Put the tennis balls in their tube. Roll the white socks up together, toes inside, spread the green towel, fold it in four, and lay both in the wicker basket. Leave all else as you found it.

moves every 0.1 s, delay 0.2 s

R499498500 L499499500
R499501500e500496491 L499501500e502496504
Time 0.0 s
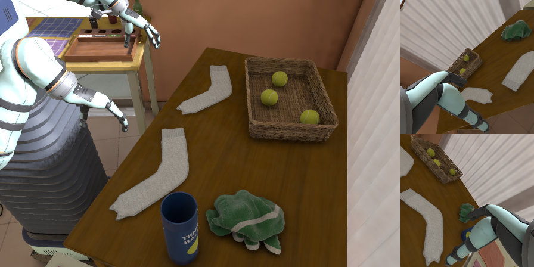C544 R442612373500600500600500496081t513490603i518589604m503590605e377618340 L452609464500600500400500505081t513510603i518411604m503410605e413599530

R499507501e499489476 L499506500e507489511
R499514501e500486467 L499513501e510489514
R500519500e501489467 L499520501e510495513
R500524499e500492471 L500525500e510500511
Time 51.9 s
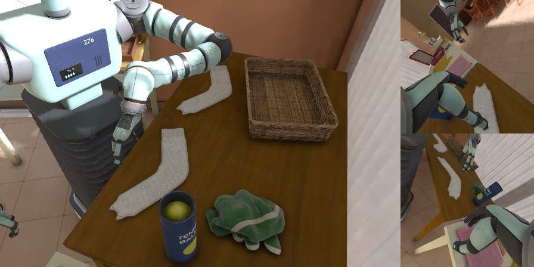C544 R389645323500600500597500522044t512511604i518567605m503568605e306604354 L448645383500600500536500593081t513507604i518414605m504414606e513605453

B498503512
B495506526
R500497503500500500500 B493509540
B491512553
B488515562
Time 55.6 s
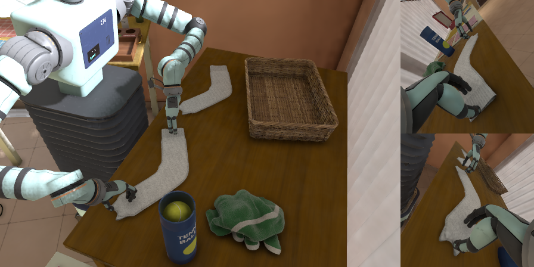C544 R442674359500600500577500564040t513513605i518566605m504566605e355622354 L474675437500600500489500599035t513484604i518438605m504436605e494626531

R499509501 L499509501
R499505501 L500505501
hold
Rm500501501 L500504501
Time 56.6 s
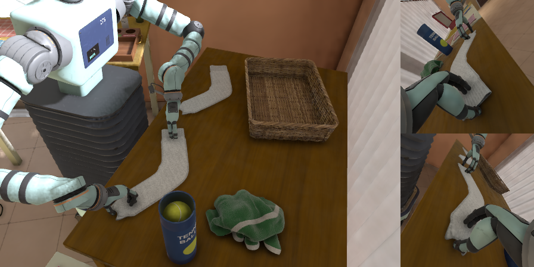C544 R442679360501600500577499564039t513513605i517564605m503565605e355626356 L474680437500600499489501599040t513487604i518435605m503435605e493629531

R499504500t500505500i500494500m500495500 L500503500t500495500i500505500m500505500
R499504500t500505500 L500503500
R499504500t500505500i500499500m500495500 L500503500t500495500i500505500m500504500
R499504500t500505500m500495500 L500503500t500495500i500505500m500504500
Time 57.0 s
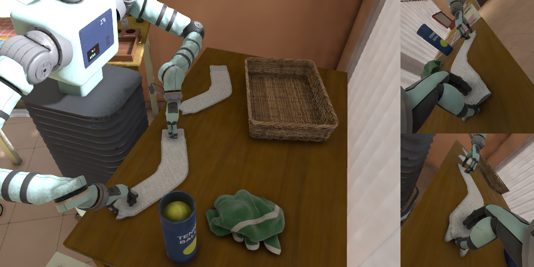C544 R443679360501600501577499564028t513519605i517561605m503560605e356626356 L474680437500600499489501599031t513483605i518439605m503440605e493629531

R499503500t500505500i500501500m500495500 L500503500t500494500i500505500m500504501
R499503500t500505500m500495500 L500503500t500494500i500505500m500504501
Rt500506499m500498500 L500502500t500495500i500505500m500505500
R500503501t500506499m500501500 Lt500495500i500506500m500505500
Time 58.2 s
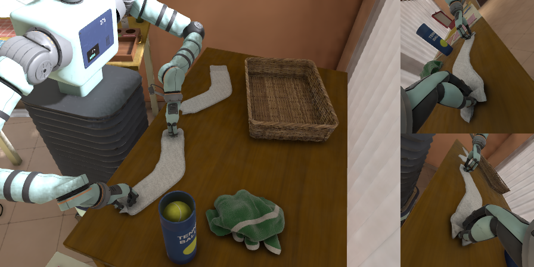C544 R444679361500600500577500564011t513533605i517558605m504555605e356626355 L474679435500600499489501599002t513468606i518452607m503454606e493629529

R501502501t501514495i500492498m500495499 Lt501485495i499511497m500504498
Rt502520491i500487497m500492498 Lt502475490i498519494m501508496
Rt502522489i499485496m500491498 Lt503470486i498521491m501510494
Rm500493498 Lm501510495
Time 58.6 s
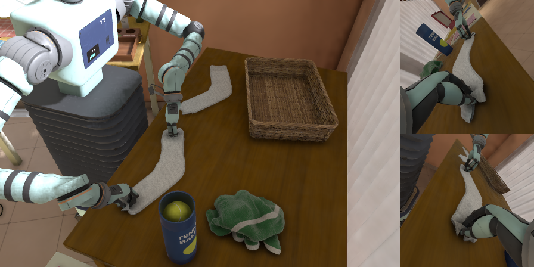C544 R444679361500600500577500564002t513541604i518556604m504555604e357626355 L474679435500600499489501599000t513466606i518454606m503455606e493629529

R503495500 L503496502t502469486
R511486500 L508487503
R521474501 L515474504i497520491
R529463502e527486485 L520463506
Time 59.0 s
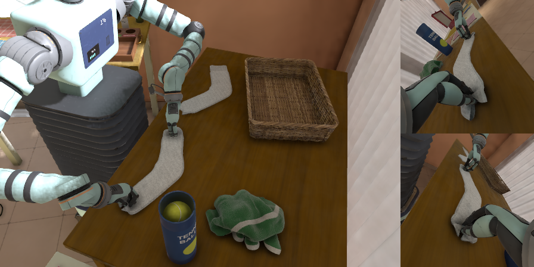C544 R445679361500600500577500564000t513543603i517554605m503552604e357626355 L475679435500600500489500599000t513466606i518455606m504457605e493628529

R533458505e532486485 L523459510
R535459510 L525460515
R535466520500501500500 L527466523500501500500m500509495
R533474531 L529474533
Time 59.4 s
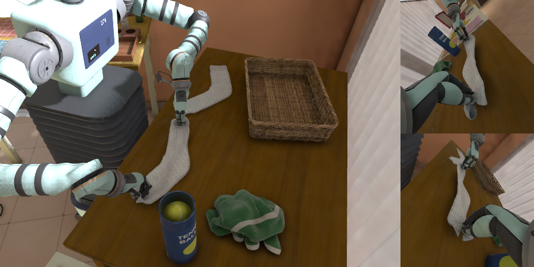C544 R457665361500600500577500564000t513543603i517554605m503552604e368620348 L483665437500600500489500599000t513466606i519456606m504457605e498617533

R531482540500501499500 L528483542500501500500
R528489545500502499500 L526490546
R526493548e538515505 L525495548500502500500
R525495549501501499500e541518509 L525496549
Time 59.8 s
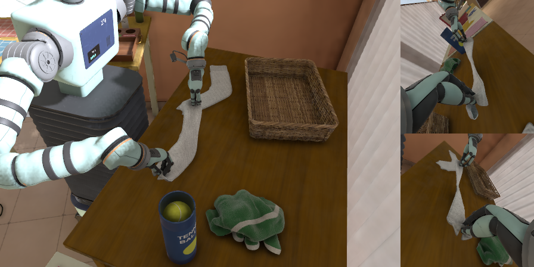C544 R472654373499600499578501563000t513543603i517554605m503552604e384616345 L496654451500600499490501599000t513466606i519456606m502459605e499606548

R525496549e543516511 L525496549501501500500
R524496549500501499500e545514514 L525496548501501500500
R524496549 L525497548
R524496549501501499500 L525496548500502500500
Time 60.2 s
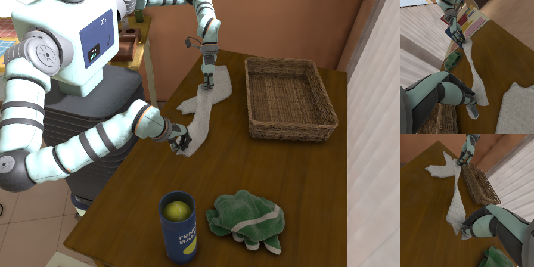C544 R483652394499600500579501562000t513543603i517554605m503552605e401622348 L507652472501600499492501600000t513466606i519456606m502459605e492601567

R524496548501502500500 L525496548
R524496548 L525496547501501500500
R524497548500501499500e542509532 L524498548501501500500
R523500549 L524500548
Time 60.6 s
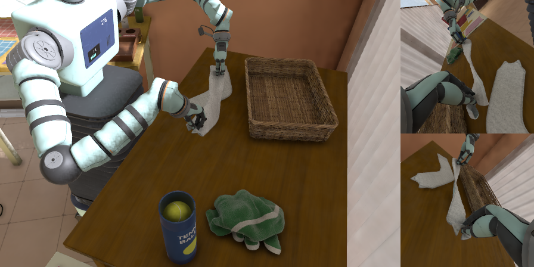C544 R494651415499600500580501560000t512543603i517554605m503552605e421625356 L519651493500600499494501600000t513466606i519456606m502459605e484597579

R521503549 L523503548500501500500
R519507549 L521507548
R516511549501501499500 L519511548
R513514548 L517513546
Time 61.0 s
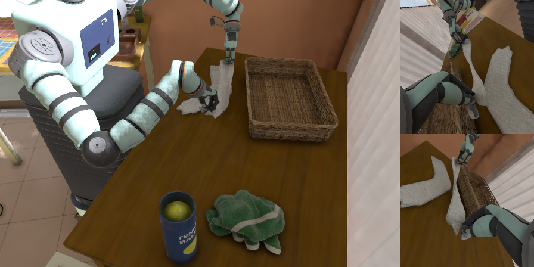C544 R505651436500600499581501559000t512543603i517554605m503552605e439628370 L530651514500600499495501600000t513466606i519456606m502459605e478596586

R501517542 L507516539
R484519534 L494519528
R471520526 L483519519
R465520520 L478518513
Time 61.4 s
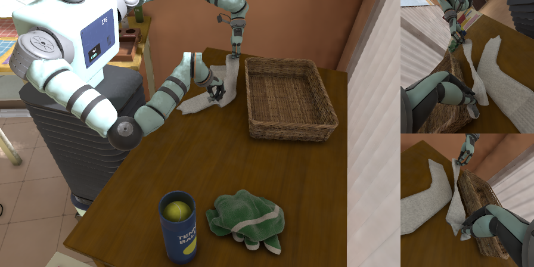C544 R511657457500600499581501558000t512543603i517554605m503552605e448631386 L537658534500600498495501600000t513466606i519456606m502459605e474598588

R466519516e486522507 L478518510501500500500
R469518514 L480518509
R472518513500500501500 L482517508
R476517512 L485516507e496500503
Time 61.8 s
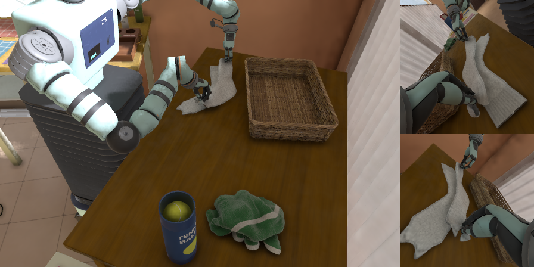C544 R497666467501600500581499558000t512543603i517554605m503552605e444640390 L529667541500600500495500600000t513466606i519456606m502459605e468598593

R478515511 L487514506
R480513509 L487512505
R486508505 L490508503
R493503502 L495503501
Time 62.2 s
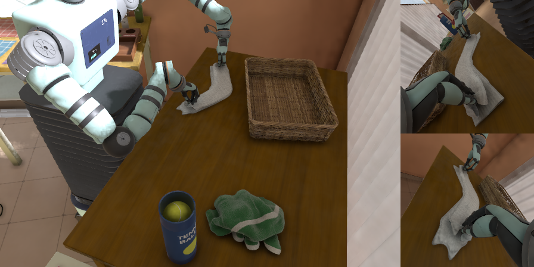C544 R487674473500600500581500558000t512543603i517554605m503552605e439647392 L523674545500600500495500600000t513466606i519456606m502459605e465598595

hold
R500499499
hold
hold
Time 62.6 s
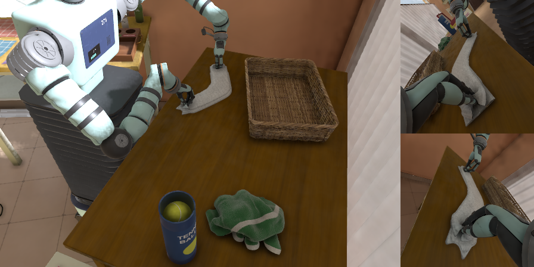C544 R483677474500600500581500558000t512543603i517554605m503552605e437649393 L521677546500600500496500600000t513466606i519456606m502459605e464599596

hold
R499499498 L499498498
R499499497
hold
hold
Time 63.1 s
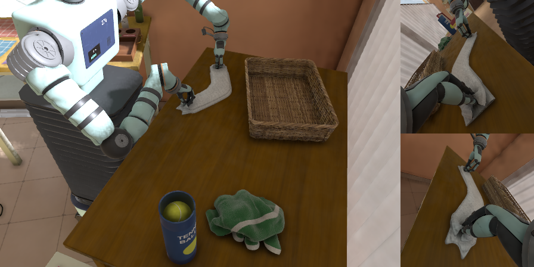C544 R483677474500600500581500558000t512543603i517554605m503552605e437649393 L521677545500600500496500600000t513466606i519456606m502459605e464599596

hold
Rt503515493i500490497m501496499 Lt502474489i498516493m502504497
Rt501494500i501502500m500507500 Lt501492496i499499499m501493500
Rt500471502i501515501m500518501 Lt500515500i500483500m500483501
Rt500466502i500520501m500518501 Lt501522499i501479499m501480500
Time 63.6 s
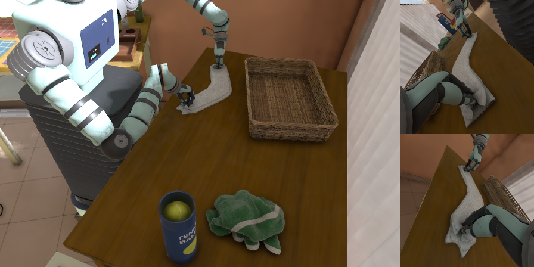C544 R483677474500600500581500558000t513543603i517554605m504553605e437649393 L521677545500600500495500600000t512466606i517455606m503458605e464599596

Rt500467500i500517500m500516500 Lt500527498i501479498m501482500
Rt500481499 Lt500515499i500489499m501487500
Rm500504500 Lt500506499m500493500
Rm500501500
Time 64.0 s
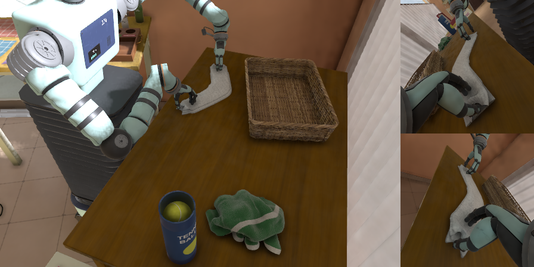C544 R483677474500600500581500558051t513510605i518573605m503572605e437649393 L521677545500600500495500600039t513487605i518434605m504437605e464599596

Rt500499500 Lt500499500i500501500
hold
R498494499 L498493500
R497485498 L498484502
R495477497501500498500 L500474503
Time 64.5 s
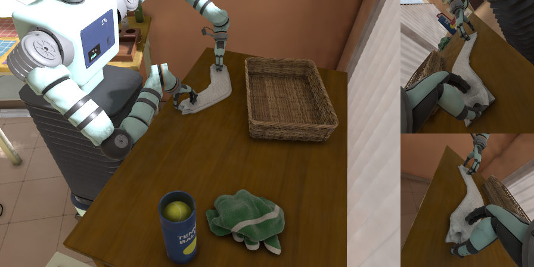C544 R483677474500600500581500558058t513504605i518575605m503575605e437649393 L521677545500600500495500600045t513489604i518432605m504432605e464599596

R494472497503500496500 L502467504
R494474497505500494500 L506461506
R495481498505499493500 L511458508
R497489498503499495500 L513461507
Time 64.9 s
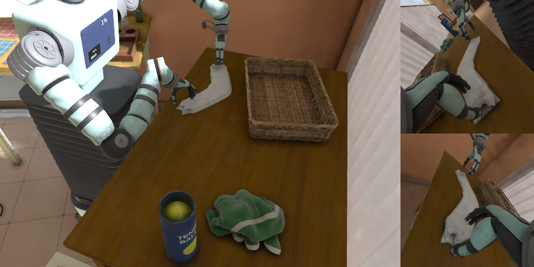C544 R482668473503600502581497558058t513504605i518575605m503575605e438647391 L521667547500600500495500600044t513489604i518433605m503432605e463592597

L511469506
L507479504
R499499500 L502490501
hold
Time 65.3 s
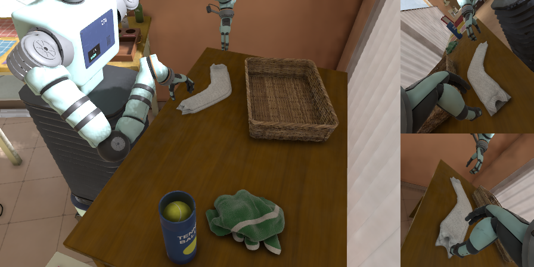C544 R481663472510599507580488559058t513504605i518575605m503575605e436647389 L527652550500600500495500600044t513489604i518433605m503432605e462587596

hold
R499508500
R500518500
R500523499501501499500
